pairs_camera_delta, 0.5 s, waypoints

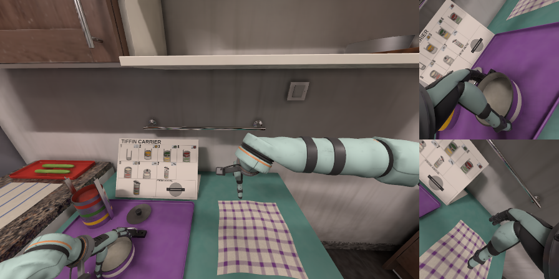R 93 145 460, 1 90 43, 4 -43 90, 81, tips 13 -10 103, 18 89 104, 3 90 105. L -305 371 452, 1 90 43, -29 41 -86, 81, tips 14 14 101, 18 -94 100, 3 -93 103. Base. Camera 576, -1 -90 -43

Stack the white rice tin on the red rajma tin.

R: position x=+0 y=+0 z=+0 rotation rx=+0.1 ry=+0.0 rz=+0.1 | L: position x=-16 y=-33 z=-10 rotation rx=+0.1 ry=-0.5 rz=-0.2 thumb thumb_x=-2 thumb_y=-18 thumb_z=+4 index index_x=+0 index_y=+13 index_z=+4 middle middle_x=+0 middle_y=+12 middle_z=+2 | base forward=+0 left=+1 turn_left=+0.0
